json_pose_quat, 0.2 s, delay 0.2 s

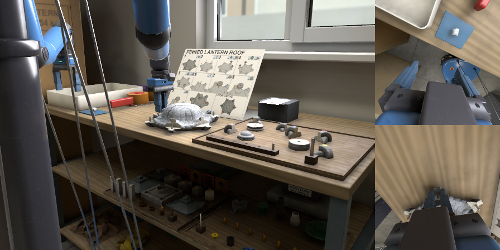R 550 41 43, 0 0 -100, 94 -35 0, 17. L 438 414 120, 0 0 -100, 0 -100 0, 94. Base. Camera -498 -594 296, 87 43 -25, 44 -90 -1
{"right": {"position": [0.550, 0.041, 0.043], "rotation": [0.001, -0.821, -0.571, -0.001], "gripper": 0.017}, "left": {"position": [0.438, 0.414, 0.120], "rotation": [0.000, 1.000, 0.001, 0.001], "gripper": 0.094}, "base": [0.000, 0.000, 0.000]}

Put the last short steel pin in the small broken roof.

{"right": {"position": [0.550, 0.041, 0.048], "rotation": [0.000, -0.821, -0.571, -0.001], "gripper": 0.020}}
